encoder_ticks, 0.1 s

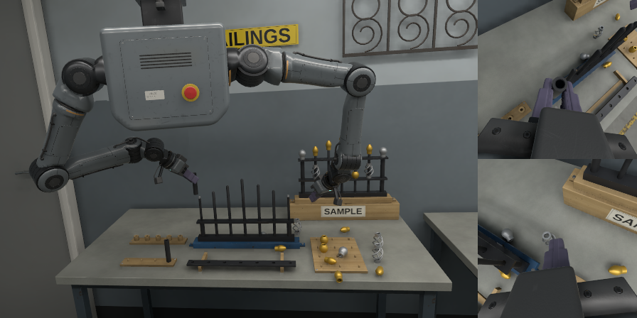R joints -25 84 -53 92 29 13 67, 281 -516 938, 66 29 -70, 41 -91 0, 0. L joints 5 34 -51 126 -33 -47 39, 314 -31 1059, 34 -62 -70, -88 -48 0, 18. Torso joints 638. Base. Camera -1088 -66 1468, 97 -11 -24, -12 -99 -6
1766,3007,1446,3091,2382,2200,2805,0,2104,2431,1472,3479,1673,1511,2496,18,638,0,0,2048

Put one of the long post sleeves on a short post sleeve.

1766,3006,1446,3091,2381,2200,2805,0,2108,2405,1463,3473,1694,1480,2490,0,638,0,0,2048
